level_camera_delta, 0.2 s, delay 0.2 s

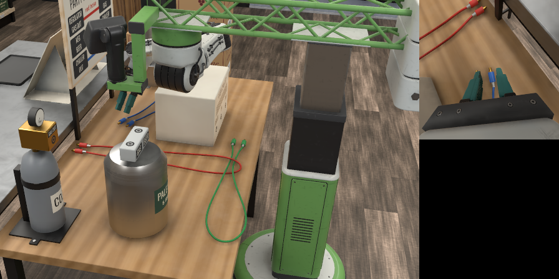R -312 954 1805, -31 82 -48, -84 0 54, 33. Base. Camera 1016, 1 52 86, 100 -3 0

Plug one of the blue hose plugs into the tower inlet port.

R499539504500495500500
